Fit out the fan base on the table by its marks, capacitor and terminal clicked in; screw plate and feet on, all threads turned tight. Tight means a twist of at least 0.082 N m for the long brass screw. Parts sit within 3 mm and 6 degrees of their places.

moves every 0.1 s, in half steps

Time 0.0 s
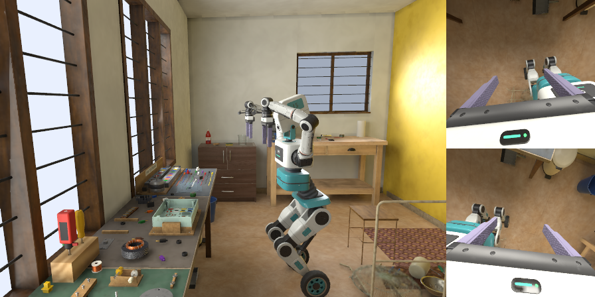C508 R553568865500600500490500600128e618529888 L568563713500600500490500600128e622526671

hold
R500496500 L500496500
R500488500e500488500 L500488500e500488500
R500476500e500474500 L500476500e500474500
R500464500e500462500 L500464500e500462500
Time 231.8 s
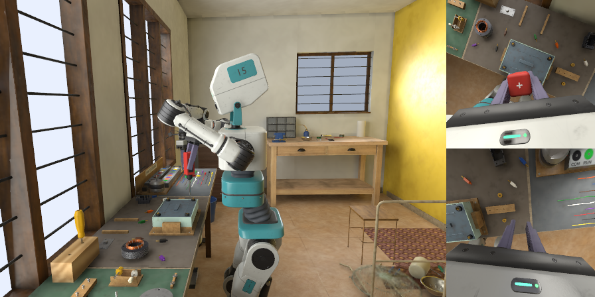C508 R442592680500600500529500596029e502533724 L457572595474596486454501589042e452504531

L502508596502520501500
L502512587502518501500e508506575
L501514573502516499500e510506560
L500514556502512499500
L498516536502508501500
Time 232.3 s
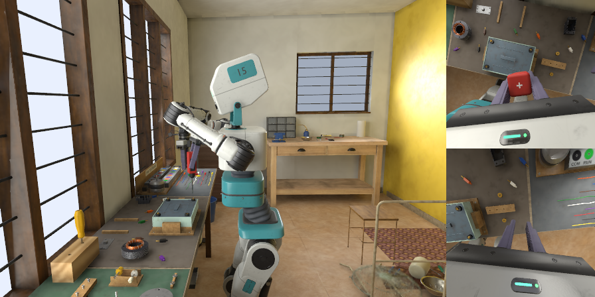C508 R442592680500600500529500596029e502533724 L457576615473596490467500594042e453506550

L500514519
L500510508500502500500
L501506502
L500504500
hold
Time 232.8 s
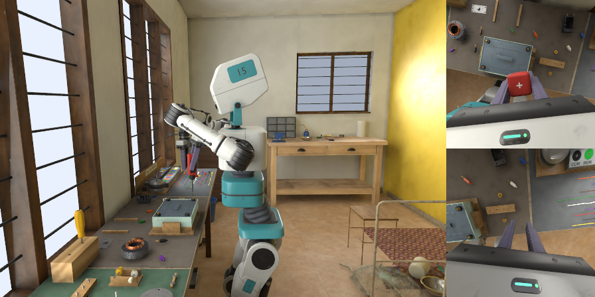C508 R442592680500600500529500596029e502533724 L457579617472596491469500595042e453508552

hold
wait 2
L500502500
L502504499
L502508499
L502510501499500498500
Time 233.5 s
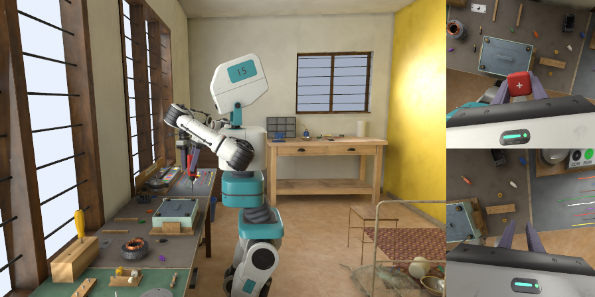C508 R442592680500600500529500596029e502533724 L457580617472596491469500595042e453508552

L502512501
L502512499
L502512499
L500512500
L500512500
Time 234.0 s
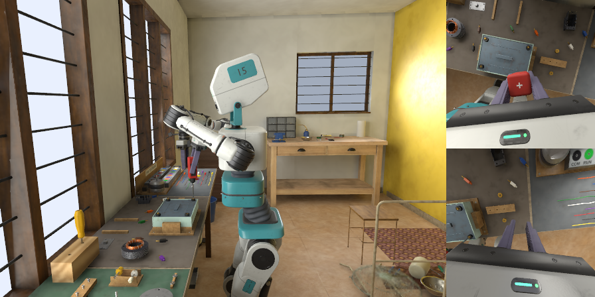C508 R442592680500600500529500596029e502533724 L457583617473596491468500595042e452509553

L500514500
L500516500
hold
hold
L500516500
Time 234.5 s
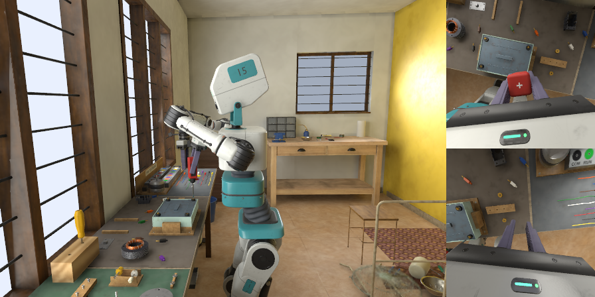C508 R442592680500600500529500596029e502533724 L458583617473596491468500595042e452510553

L500518500
hold
hold
hold
L499516498
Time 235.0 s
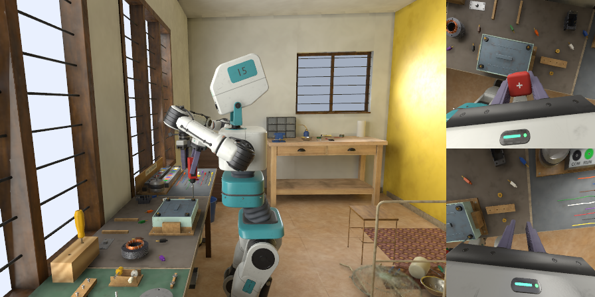C508 R442592680500600500529500596029e502533724 L458583617473596490468500595042e452510553

L499516498
hold
L500516500
L500516500
hold
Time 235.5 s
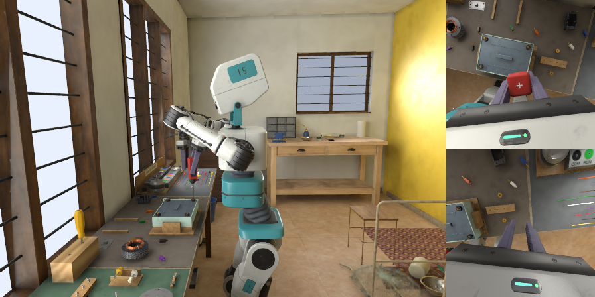C508 R442592680500600500529500596029e502533724 L458584617473596491468500595042e452510553

L500516500
hold
hold
L500516500
hold
